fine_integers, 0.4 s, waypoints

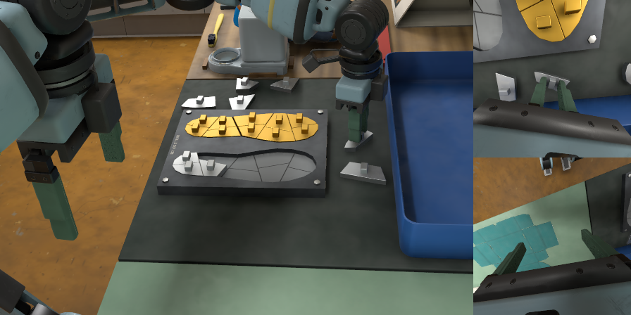R 424 -145 299, 0 0 -100, 0 100 0, 110. L 651 376 26, 0 0 -100, 24 97 0, 23. Base. Camera 715 -590 695, -23 77 -60, 97 23 -9
42405,-14469,29888,-6,-31412,-1,11000,65068,37633,2583,-3757,-31182,-15,2284,0,0,0

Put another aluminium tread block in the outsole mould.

42390,-14474,29895,-6,-31414,-2,11000,65060,37561,2458,-3758,-31190,-11,0,-2,-5,0
